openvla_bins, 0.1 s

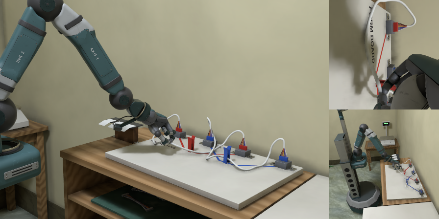R 26 113 1416, 59 80 -11, 46 -21 86, 0, tips 18 37 107, 19 52 109, 7 44 64. Base. Camera 505, 2 -97 -24

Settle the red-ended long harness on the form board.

133 121 130 135 133 139 0 128 128 128 128 128 128 128 128 128 128 128 128
